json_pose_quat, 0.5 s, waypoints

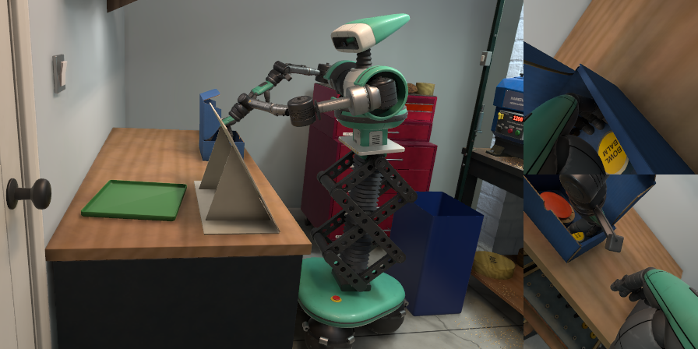R 420 -282 995, 2 -6 -100, 94 35 0, 96, tips 15 -12 123, 21 105 125, 4 106 126, -13 107 122, -28 103 103. L 603 -101 858, 1 16 -99, -99 11 0, 77, tips 15 0 124, 21 -92 125, 4 -93 126, -13 -93 122, -28 -94 107. Base. Camera 704 1774 1303, -15 -95 -28, -99 13 8
{"right": {"position": [0.420, -0.282, 0.995], "rotation": [0.025, 0.572, 0.820, -0.018], "gripper": 0.096, "thumb": [0.015, -0.012, 0.123], "index": [0.021, 0.105, 0.125], "middle": [0.004, 0.106, 0.126], "ring": [-0.013, 0.107, 0.122], "little": [-0.028, 0.103, 0.103]}, "left": {"position": [0.603, -0.101, 0.858], "rotation": [0.057, -0.663, 0.744, 0.054], "gripper": 0.077, "thumb": [0.015, 0.000, 0.124], "index": [0.021, -0.092, 0.125], "middle": [0.004, -0.093, 0.126], "ring": [-0.013, -0.093, 0.122], "little": [-0.028, -0.094, 0.107]}, "base": [0.000, 0.000, 0.000]}

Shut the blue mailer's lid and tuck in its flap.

{"right": {"gripper": 0.095, "thumb": [0.015, -0.012, 0.124], "index": [0.021, 0.106, 0.124], "ring": [-0.013, 0.106, 0.122], "little": [-0.028, 0.105, 0.101]}, "left": {"position": [0.590, -0.096, 0.939], "rotation": [0.057, -0.660, 0.747, 0.054], "ring": [-0.012, -0.094, 0.122], "little": [-0.028, -0.094, 0.108]}}
